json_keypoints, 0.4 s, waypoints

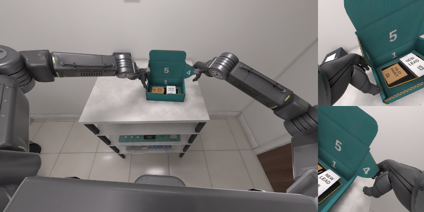R 605 -147 962, 18 19 -97, 98 7 19, 32, tips 13 19 104, 17 64 105, 3 63 105, -10 64 102, -23 65 92. L 579 96 927, -1 -30 -96, -100 -7 3, 56, tips 13 -5 105, 18 -75 105, 3 -73 105, -11 -75 102, -23 -77 91. Base. Camera 124 4 1353, 59 3 -81, 6 -100 0
{"right": {"points": [583.7, -169.0, 1078.0, 579.9, -148.7, 957.0, 630.3, -144.9, 967.0], "thumb": [12.6, 19.2, 103.9], "index": [17.4, 63.9, 105.3], "middle": [3.3, 62.9, 104.9], "ring": [-10.2, 63.6, 102.3], "little": [-23.3, 65.3, 91.7]}, "left": {"points": [579.8, 131.6, 1041.3, 540.7, 93.6, 927.8, 616.8, 98.6, 925.6], "thumb": [13.4, -5.4, 105.1], "index": [17.8, -75.3, 105.3], "middle": [3.1, -73.3, 105.1], "ring": [-10.5, -74.9, 101.9], "little": [-23.3, -76.6, 91.2]}, "base": [0.0, 0.0, 0.000]}

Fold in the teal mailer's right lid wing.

{"right": {"points": [529.5, -130.3, 1067.8, 556.1, -108.0, 949.6, 605.5, -105.2, 974.2], "thumb": [12.2, 15.3, 104.3], "index": [17.6, 63.1, 104.8], "middle": [3.0, 62.6, 105.2], "ring": [-10.2, 63.4, 102.3]}, "left": {"points": [578.5, 130.3, 1030.7, 547.2, 93.3, 916.8, 608.4, 97.4, 915.1], "thumb": [12.8, -8.8, 105.3], "index": [17.2, -72.9, 105.5], "middle": [3.1, -73.2, 105.1], "ring": [-10.5, -75.1, 101.9], "little": [-23.0, -75.9, 91.8]}, "base": [0.1, 0.0, 0.000]}
